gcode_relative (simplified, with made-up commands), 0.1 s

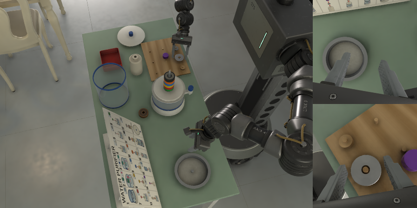R 361 -243 750, 27 58 -77, 91 -42 0, 64. L 497 348 942, 32 -13 -94, -38 -92 0, 50. Camera 750 748 2077, -12 -47 -87, -97 25 0

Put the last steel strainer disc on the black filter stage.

T1 G91 G1 X0.0 Y0.0 Z0.0 A0.0 B0.0 C0.0 S38.8
